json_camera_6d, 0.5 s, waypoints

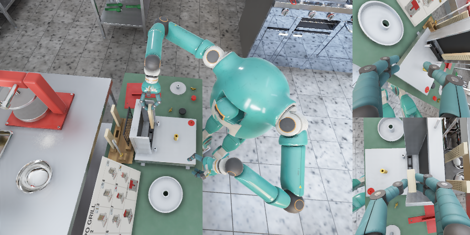R -134 -54 1003, -13 80 58, -99 -11 -7, 9, tips 0 -13 144, 12 14 146, -12 14 146. L 82 236 962, -64 16 75, -42 -89 -17, 50, tips 0 34 146, 12 -33 147, -12 -33 147. Base. Camera 1174, 5 -48 -88
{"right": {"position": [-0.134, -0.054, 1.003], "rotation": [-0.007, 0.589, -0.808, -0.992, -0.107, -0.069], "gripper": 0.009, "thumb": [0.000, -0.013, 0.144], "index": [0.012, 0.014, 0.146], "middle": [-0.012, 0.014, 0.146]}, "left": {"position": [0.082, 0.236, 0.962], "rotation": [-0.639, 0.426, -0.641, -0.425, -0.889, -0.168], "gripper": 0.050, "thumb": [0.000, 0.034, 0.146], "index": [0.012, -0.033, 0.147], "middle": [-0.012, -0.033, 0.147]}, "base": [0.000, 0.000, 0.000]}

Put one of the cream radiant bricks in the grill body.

{"right": {"position": [-0.137, -0.052, 1.017], "rotation": [-0.008, 0.589, -0.808, -0.992, -0.107, -0.068], "gripper": 0.000, "thumb": [0.000, 0.014, 0.129], "index": [0.012, -0.010, 0.135], "middle": [-0.012, -0.010, 0.135]}, "left": {"position": [0.082, 0.236, 0.962], "rotation": [-0.639, 0.427, -0.640, -0.425, -0.889, -0.168], "gripper": 0.050, "thumb": [0.000, 0.034, 0.146], "index": [0.012, -0.033, 0.147], "middle": [-0.012, -0.033, 0.147]}, "base": [0.000, 0.000, 0.000]}
